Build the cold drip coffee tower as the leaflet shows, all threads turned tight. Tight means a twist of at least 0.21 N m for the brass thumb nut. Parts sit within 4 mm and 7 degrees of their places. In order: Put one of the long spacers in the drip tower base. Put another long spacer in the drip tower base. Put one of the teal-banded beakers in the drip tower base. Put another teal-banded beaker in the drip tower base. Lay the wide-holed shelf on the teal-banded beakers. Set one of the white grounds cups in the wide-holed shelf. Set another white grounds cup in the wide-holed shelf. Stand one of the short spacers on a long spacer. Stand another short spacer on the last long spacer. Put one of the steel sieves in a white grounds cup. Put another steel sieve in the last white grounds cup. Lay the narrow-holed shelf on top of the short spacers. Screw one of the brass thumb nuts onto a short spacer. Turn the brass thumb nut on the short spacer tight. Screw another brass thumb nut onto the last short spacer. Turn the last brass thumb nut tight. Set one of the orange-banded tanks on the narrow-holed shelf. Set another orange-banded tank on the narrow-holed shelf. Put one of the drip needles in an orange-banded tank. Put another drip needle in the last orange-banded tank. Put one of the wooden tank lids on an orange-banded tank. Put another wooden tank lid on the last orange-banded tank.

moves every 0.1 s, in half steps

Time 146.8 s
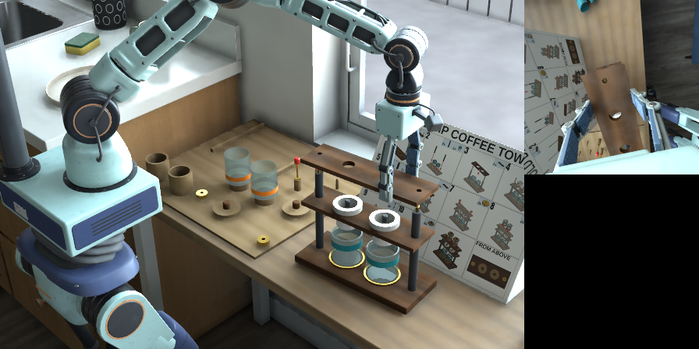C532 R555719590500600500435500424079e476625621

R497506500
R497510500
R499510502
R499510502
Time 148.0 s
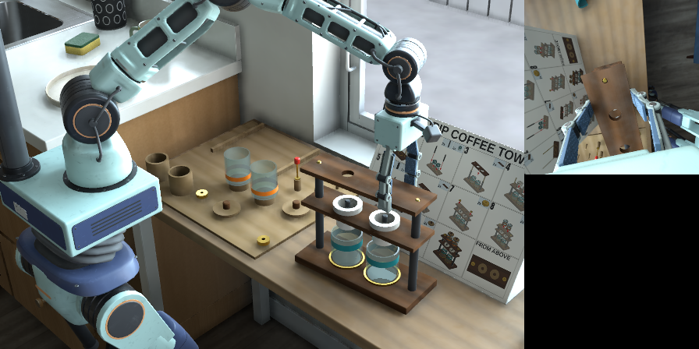C532 R554725591500600500435500424079e477627621

R498520499
R498512499
R500506500
hold
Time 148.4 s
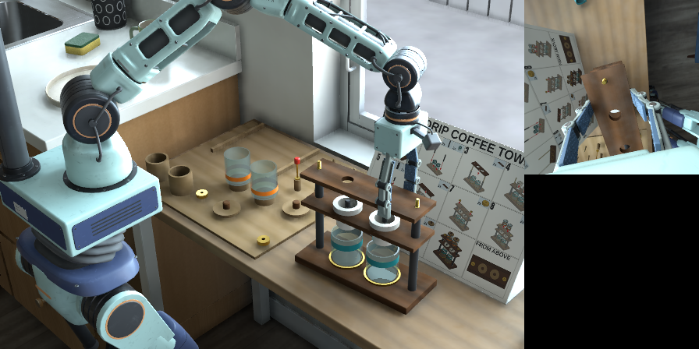C532 R554728591500600501435500424079e478628621

R500502500
hold
hold
R500500500500500500500
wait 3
R500500500500500500513
hold
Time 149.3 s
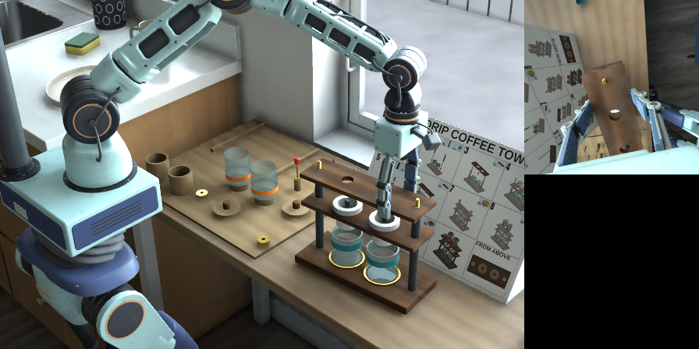C532 R554728591500600501435500424085e478628621

hold
hold
hold
hold
R500480500
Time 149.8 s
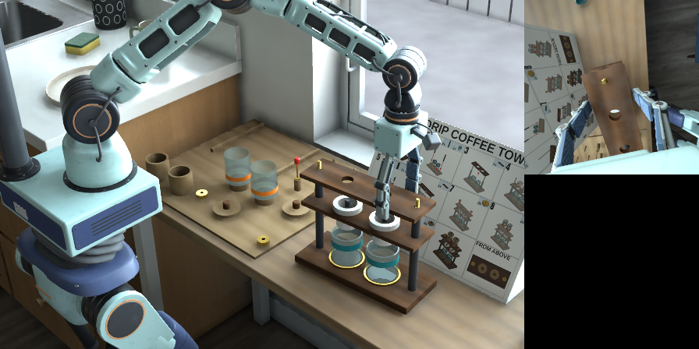C532 R554728591499600501435500424092e478628621

R499458504498498499497
R492446532498488499500
R480448566500478500492
R472466588500470500500
